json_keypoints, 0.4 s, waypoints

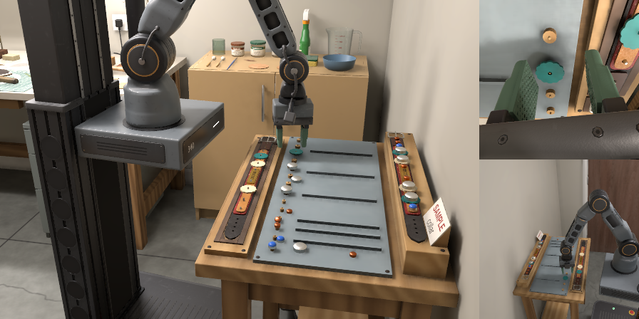R 400 80 51, 0 0 -100, -94 -34 0, 48. Base. Camera 654 -1089 528, -29 87 -41, 95 32 -1
{"arm": {"points": [399.7, 79.9, 171.4, 432.4, 91.2, 51.6, 368.0, 68.2, 51.3]}, "base": [0.0, 0.0, 0.000]}

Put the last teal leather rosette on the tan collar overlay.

{"arm": {"points": [406.6, 111.5, 161.9, 438.6, 124.2, 42.0, 375.1, 98.6, 41.8]}, "base": [0.1, 0.0, 0.000]}
